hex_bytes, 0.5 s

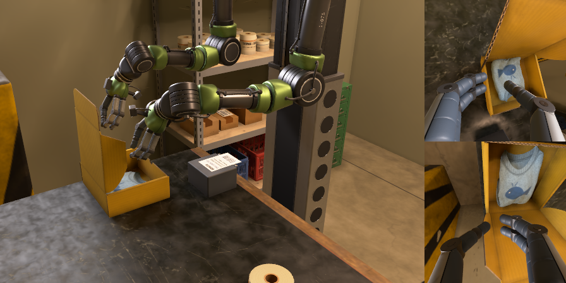R -334 572 1305, -30 86 -42, 66 -13 -74, 16, tips 0 -17 146, 12 16 147, -12 16 147. L -212 567 1111, -54 84 2, -31 -22 93, 29, tips 0 24 146, 12 -22 147, -12 -22 147. Base. Camera 1612, 0 44 90, 100 0 0

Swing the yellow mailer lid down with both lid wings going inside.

7A873D74C7B1A1F5F7CDE8007DB80180082680180083180285176677D7C05C0999C0D80080C8018007EC801800800800800800800
